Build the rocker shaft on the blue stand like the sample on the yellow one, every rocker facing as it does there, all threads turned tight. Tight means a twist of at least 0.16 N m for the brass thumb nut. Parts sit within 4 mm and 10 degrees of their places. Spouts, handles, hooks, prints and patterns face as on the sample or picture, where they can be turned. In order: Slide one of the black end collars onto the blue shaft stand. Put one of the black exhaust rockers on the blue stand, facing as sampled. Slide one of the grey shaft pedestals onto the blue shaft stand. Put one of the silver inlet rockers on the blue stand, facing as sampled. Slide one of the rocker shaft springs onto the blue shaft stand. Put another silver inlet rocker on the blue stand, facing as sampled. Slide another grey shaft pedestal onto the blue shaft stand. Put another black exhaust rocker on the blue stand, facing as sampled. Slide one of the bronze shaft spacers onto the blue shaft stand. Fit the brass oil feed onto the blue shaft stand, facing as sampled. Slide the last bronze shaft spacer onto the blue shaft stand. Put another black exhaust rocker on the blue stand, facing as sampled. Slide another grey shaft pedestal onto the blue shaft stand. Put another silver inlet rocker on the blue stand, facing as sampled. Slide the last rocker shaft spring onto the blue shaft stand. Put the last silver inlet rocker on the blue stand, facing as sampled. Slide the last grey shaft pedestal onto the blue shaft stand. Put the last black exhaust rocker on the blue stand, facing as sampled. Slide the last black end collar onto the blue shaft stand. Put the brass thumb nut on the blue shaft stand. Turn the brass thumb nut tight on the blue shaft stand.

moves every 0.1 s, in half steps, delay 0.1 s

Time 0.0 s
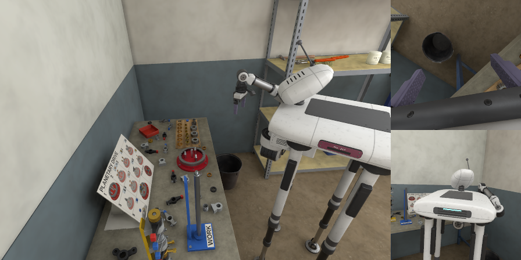C533 R569659553500600500445500417110e649643543

hold
R500498500
R500492500e500492500
R500482500e500482500
R500472500e500472500
R500464500e500464500
R500458500e500458500
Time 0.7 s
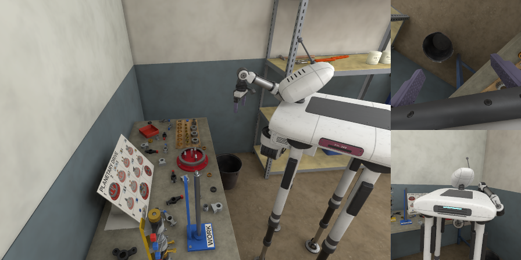C533 R569656553500600500445500417110e649640543

R500450500e497454499
R500452500e497456499
R500456500e498458501
R500458500e500458500
R500460500e500458500
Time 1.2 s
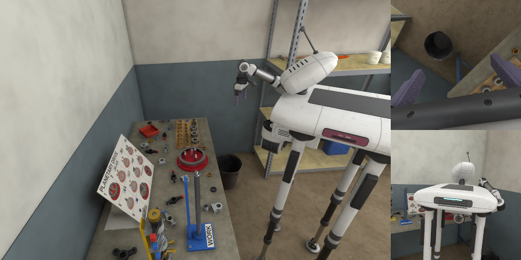C533 R569644553500600500445500417110e648629543

R500460500e500458500
R500458500e500458500
R500458500e500458500
R500456500e500458500
R500458500e500458500
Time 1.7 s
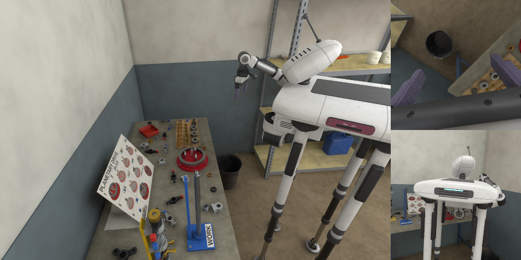C533 R569633553500600500445500417110e648618542

R500460500e500460500
R500462500e500460500
R500458500e500458500
R500458500e500458500
R500460500e500460500
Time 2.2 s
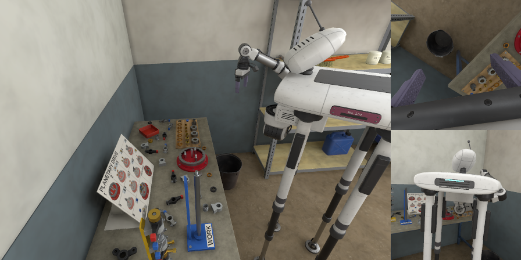C533 R569622553500600500445500417110e648607542

R500462500e500462500
R500462500e500462500
R500460500e500460500
R500458500e500458500
R500458500e500458500
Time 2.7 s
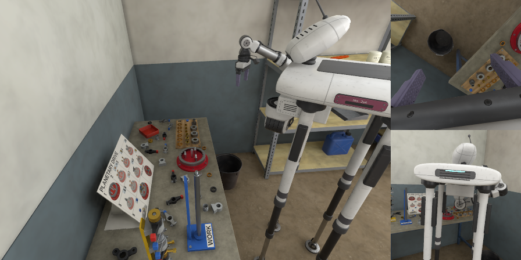C533 R569611553500600500445500417110e648596542

R500460500e500460500
R500462500e500462500
R500462500e500462500
R500464500e500462500
R500464500e501462502
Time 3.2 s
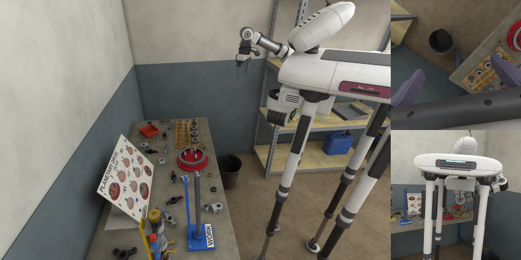C533 R569601553500600500445500417110e648586542

R500462500e503460501
R500464500e503460501
R500472500e503466501
R500482500e503480501
Re500490500
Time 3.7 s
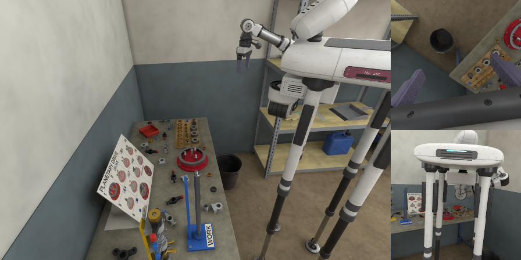C533 R569592553500600500445500417110e649576543

R500496500
hold
hold
hold
B500499501
B500495508
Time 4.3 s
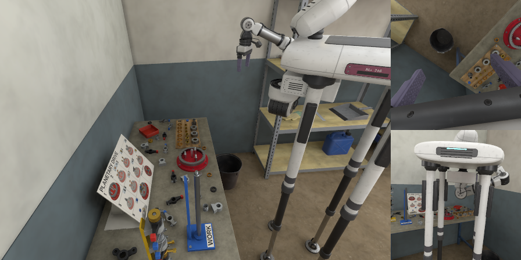C533 R569590553500600500445500417110e649574543

B500488520
B500480533
B500474544
B501468554
B501463561
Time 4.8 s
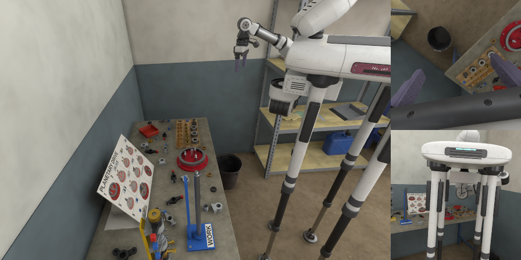C533 R564590551500600500452500412110e644574548

B501460566
B501459568
B502460568
B502461566
B501464561
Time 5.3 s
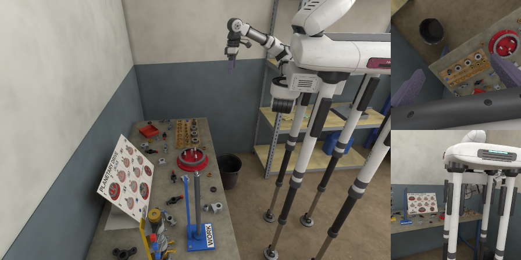C533 R550590545500600500474500403110e629574561

B501469553
B500475542
B500482531
B500489519
hold
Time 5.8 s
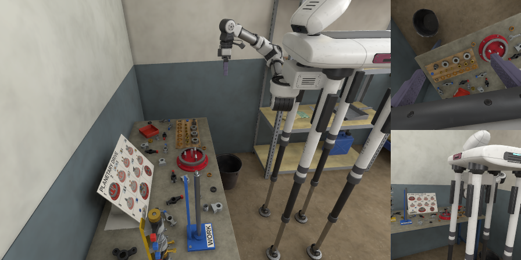C533 R541590539500600500492500400110e615574568

hold
R500500500
hold
hold
hold
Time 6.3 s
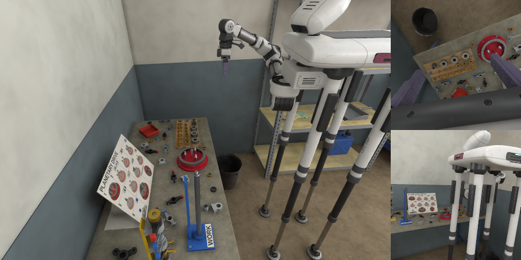C533 R540590538500600500493500400110e614575568

hold
R499508491499496498460e504490495
R497520479500490496460e497490495
R492538460500480493460e479500501
R489556443500472488500e459508506
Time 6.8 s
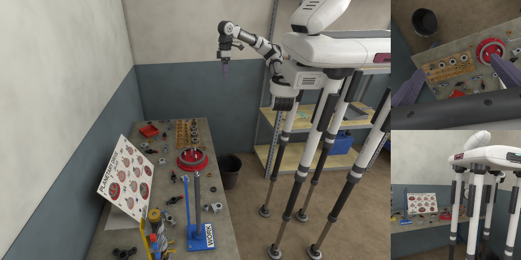C533 R540593535502600500498500400103e614573568

R489566435501468486460
R488568430502466485468e443498499
R487570428503466486500e440492494
R487570428503466486500e430498493
R487570428503466486500e418506491
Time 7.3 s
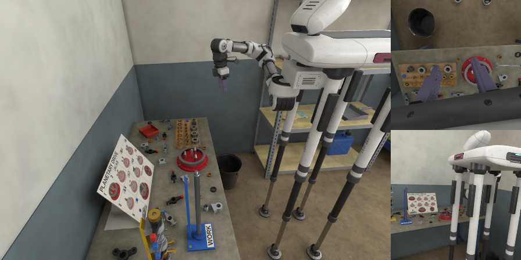C533 R537611518514599505527501404050e601574568

R485570429503464486500e412506485
R485570429506464487500
R487570428507466489500
R487570428507466489500
R485570429507466489500
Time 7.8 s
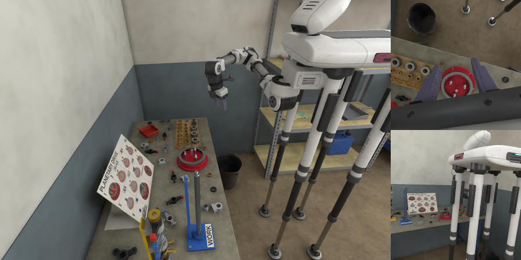C533 R533631497523596518559501419050e571576561

R486570431509464488500
R485570429510464489500e396518436
R485572429511466491500e400520427
R485570429509466492500e405526420
R485570429510466494500
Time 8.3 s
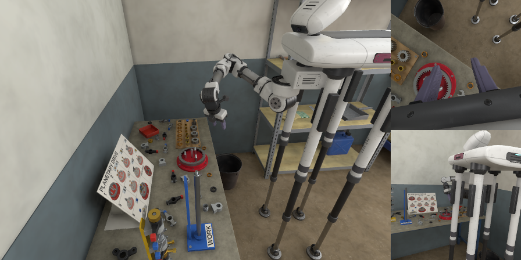C533 R530648481525591533579500439050e549580547

R485570429512464493500
R485572429513464494500
R484572428513466494500e435522388
R484570428513466494500e446508376
R484568428512464497500e454524378
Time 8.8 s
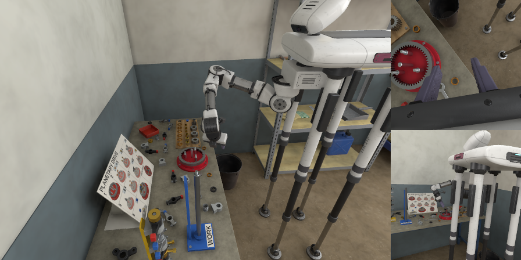C533 R526667462517585551595500467050e527589521

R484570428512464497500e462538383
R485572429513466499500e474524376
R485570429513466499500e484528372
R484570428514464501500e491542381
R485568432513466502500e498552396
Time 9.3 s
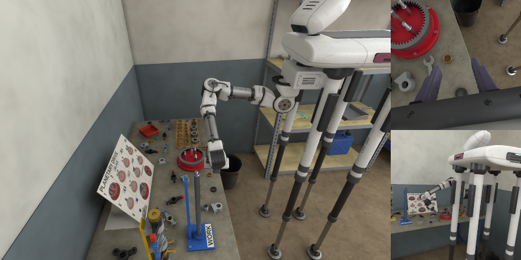C533 R522686443501577564600500499050e519596488

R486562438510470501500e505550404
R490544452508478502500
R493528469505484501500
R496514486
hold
